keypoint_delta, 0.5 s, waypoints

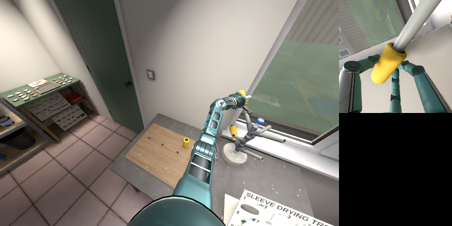R 447 439 593, 60 43 67, -75 59 29, 30, tips 0 -48 154, 10 5 154, -10 6 154. Base. Head 8 43. Camera 850, 0 68 73, 100 0 0

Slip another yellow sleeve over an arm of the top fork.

R511538452489508504510491496t500518497i489494494m512494494 B500500500 E500500
